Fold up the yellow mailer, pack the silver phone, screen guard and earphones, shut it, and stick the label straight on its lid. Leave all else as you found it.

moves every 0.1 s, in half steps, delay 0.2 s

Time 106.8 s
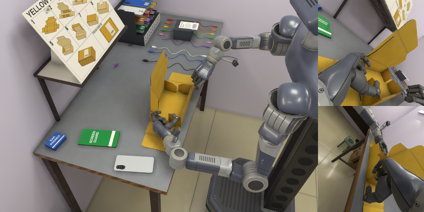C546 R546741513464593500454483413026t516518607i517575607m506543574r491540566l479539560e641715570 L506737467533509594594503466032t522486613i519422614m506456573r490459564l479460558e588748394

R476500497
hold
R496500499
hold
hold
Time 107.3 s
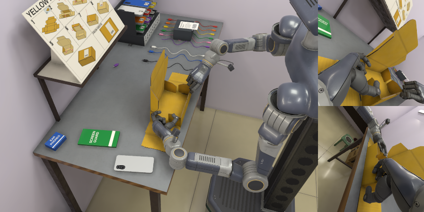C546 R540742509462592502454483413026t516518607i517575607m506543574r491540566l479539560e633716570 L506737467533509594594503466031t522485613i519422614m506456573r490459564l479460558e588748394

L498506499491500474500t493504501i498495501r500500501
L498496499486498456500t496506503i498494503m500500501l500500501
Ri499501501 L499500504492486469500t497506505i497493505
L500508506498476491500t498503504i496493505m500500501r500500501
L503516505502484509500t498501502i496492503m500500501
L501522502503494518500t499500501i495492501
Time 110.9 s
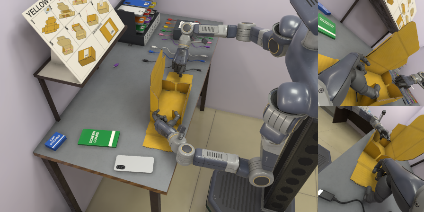C546 R529750548495599485471484406026t516518607i516576607m506543574r491540566l479539560e611703574 L507736469522508597598502478043t518493617i514413620m507457574r490459566l478460559e596750399

R487510488
R490502478
R492492479498500499500t498501500
R493480481494498500500 Lm501500500
R493470481491498502500t498504498
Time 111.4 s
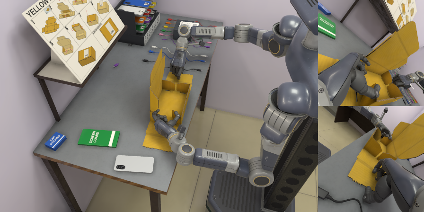C546 R527752547495599486473485405028t518516607i516576607m506543574r491540566l479539560e607704573 L507736469522508597598501478043t518493617i515413620m506456574r490459566l478460559e595750399

R494466479489498503500t498505497e499494502
R494468477484500504500t498506496e502500501
R495472480480500505500t499506496e503508497 Li495495499
R495476476475498507500t500506497e500516494
R493478473473498507500
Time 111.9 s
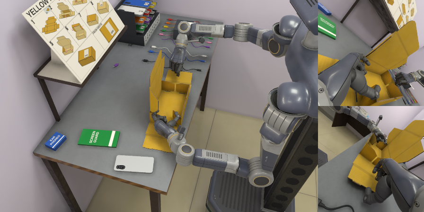C546 R525745545493597478473477406029t516516607i516576607m506543574r491540566l479539560e607703573 L506736469522508597598501478046t518495617i515412620m507457574r490459566l478460559e595750399

R492482469471498506500 Li496497499
R491486468471498508500 Lm499500500
R492488471471498508500t501500500
R493490473471500506500 Li495498499
R495496482480500505500t501498501
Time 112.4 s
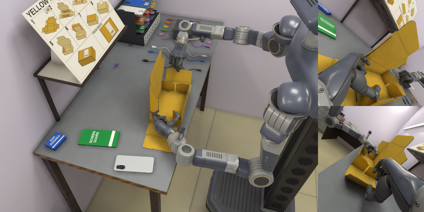C546 R524738540487589455476453415022t516522604i516576607m506543574r491540566l479539560e607707571 L506736469522508597598501478046t519495617i515412620m506456574r490459566l478460559e595750399

Rt501497502 Lt480506498
Rt501496502 Li495498499
Rt501495502 Lm501500500
Rt500495502
Rt500495502
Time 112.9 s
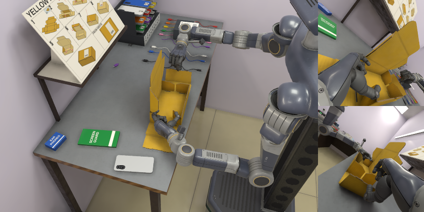C546 R523735537483581444478441422022t516522605i516576607m506543574r491540566l479539560e607711569 L506736468521508597598501478046t519495618i515413620m506457574r490459566l478460559e595750399

Rt501495502 Li495498499
Rt501496502
R496510493t501496501
Rt501496501
R498512493
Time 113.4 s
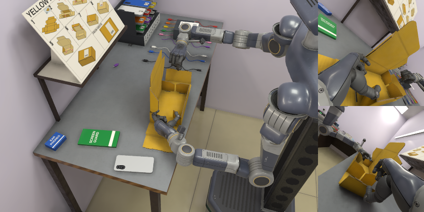C546 R524734537483581444478441422025t516519606i516576607m506543574r491540566l479539560e607711569 L506736469521508597598501478046t519495618i515413620m507456574r490459566l478460559e595750399

R498516506507498496500 Lm499500500
R501524519517498492500
R502530523519498493500e495478509 Li495499500
R503534526521498494500
R504536522521500494500
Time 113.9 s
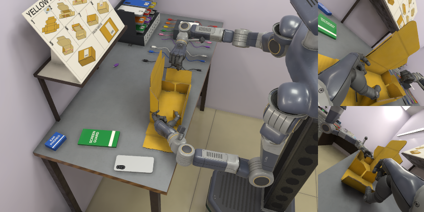C546 R524736540486585449478447418028t517516607i516576607m506543574r491540566l479539560e606709570 L506736469521508597598501478046t519495618i515413620m506457574r490459566l478460559e595750399

R503538520521500494500t500502499 Li495498499
R502542513520500495500t499503499
R502542507520500495500
R501528502513500498500 Lm501500500
hold
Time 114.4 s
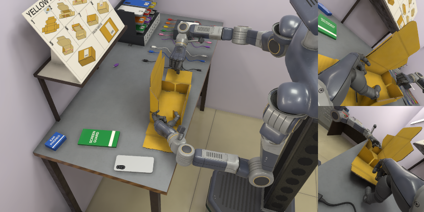C546 R525747547491594466476465410028t517517607i516576607m506543574r491540566l479539560e606706571 L506736468521508597598501479045t519495618i515414620m506457574r490459566l478460559e596750399

R499500498
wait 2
Lt479506497i494497498
hold
R501500498
Li494496499
Lm499500500
Lt479505497
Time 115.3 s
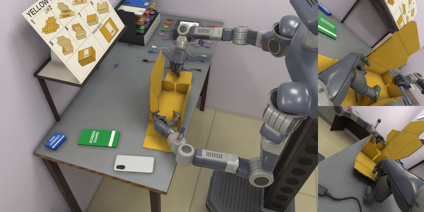C546 R526751548492595471475470408026t516518606i516576607m506543574r491540566l479539560e606706571 L506736469521508597598501478045t518495618i515414620m507456574r490459566l478460559e595750399

hold
R498500493
R495500482
R491500472e498498501 Li494496499
R491500468
R492494471496500501500
R493478473487500502500 Lm501500501
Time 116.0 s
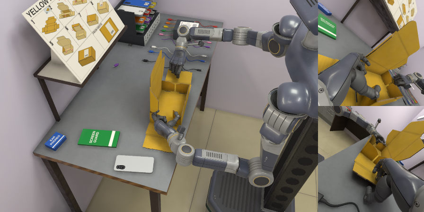C546 R525751545492595471475470408026t516518606i516576607m506543574r491540566l479539560e606706571 L506736469522508597598501478045t519495618i515414620m506457574r490459566l478460559e595750399

R494466477480500505500
R494460479477500506500
R493458481477500506500
R495456482480500505500t500501500 Lm500500499
R495456480484500504500e500500500
